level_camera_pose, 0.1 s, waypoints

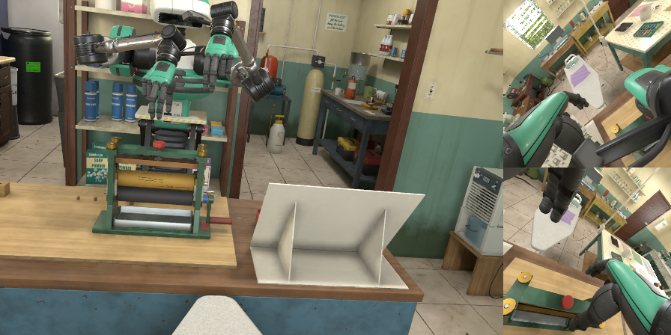R -220 255 1191, -1 100 -1, -14 -1 -99, 90, tips 15 -7 124, 23 97 126, 6 101 125, -10 40 66, -21 39 60. L -95 166 1202, 0 100 0, -2 0 100, 90, tips 15 7 124, 23 -97 126, 6 -101 125, -10 -40 66, -22 -39 59. Base. Camera 630, 4 31 95, 99 -12 0
R445564548499600499486499401090t500500500i500500500m500500500r500500500l500500500 L476541550500600500498500600090t500500500i500500500m500500500r500500500l500500500 B500500500

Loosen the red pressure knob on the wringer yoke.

R445566548500600499487499401069t500513500i501489500m500488500 L478546550500600500515500599069t500487500i501511500m500512500r500500501l501500500
